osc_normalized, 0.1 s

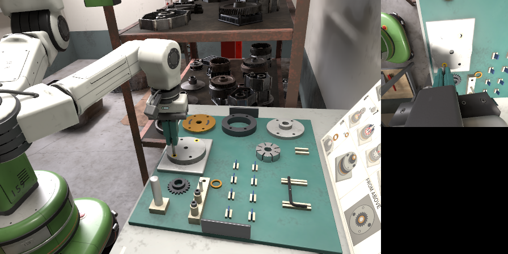R 667 -62 98, 0 1 -100, 100 9 0, 6. Base. Camera 877 -651 507, -22 83 -52, 97 21 -8

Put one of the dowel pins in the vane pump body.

[-0.006, 0.002, -0.012, -0.017, -0.009, 0.014, 0.99, 0.000, 0.000, 0.000]
